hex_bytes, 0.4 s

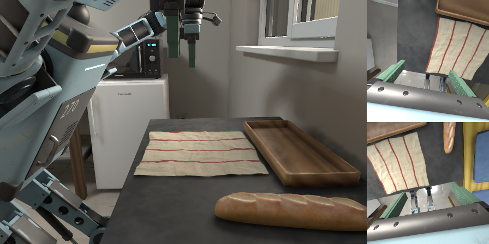R -19 15 597, 0 100 0, -1 0 -100, 110. L 28 65 967, 0 100 0, -2 0 -100, 110. Base. Camera 309, -1 27 96, 100 2 0

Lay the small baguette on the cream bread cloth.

A0998C9AF8017FE8711539657728C98007FFA6B000800800800
